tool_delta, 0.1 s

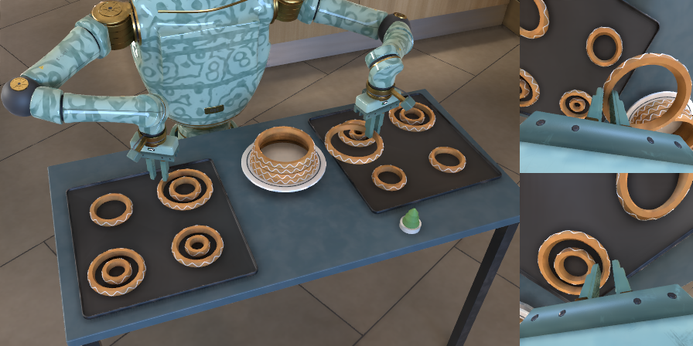R -259 1034 1109, 0 100 -1, -98 0 20, 22. L 300 951 1189, 0 100 0, -85 0 -53, 13. Base. Camera 1084, 0 68 73, 100 0 0

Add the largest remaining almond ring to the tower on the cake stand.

R500500500 L464537492499499492495 B500500500
